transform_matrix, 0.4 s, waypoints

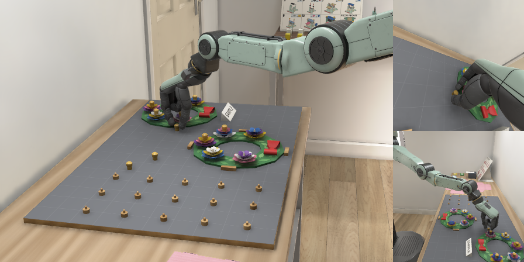R 793 -458 40, 2 -2 -100, 85 -52 3, 8, tips 20 36 149, 21 74 151, 8 53 89, -13 48 80. Camera 461 947 550, 18 -92 -35, -98 -18 -3
matrix: 0.522 0.853 0.024 0.793 0.853 -0.522 -0.019 -0.458 -0.004 0.031 -1.000 0.040; gripper: 0.008; thumb: 0.020 0.036 0.149; index: 0.021 0.074 0.151; middle: 0.008 0.053 0.089; ring: -0.013 0.048 0.080

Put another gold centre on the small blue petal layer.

matrix: 0.522 0.852 0.025 0.793 0.853 -0.522 -0.020 -0.458 -0.004 0.032 -0.999 0.033; gripper: 0.000; thumb: 0.020 0.042 0.148; index: 0.022 0.065 0.151; middle: 0.008 0.052 0.089
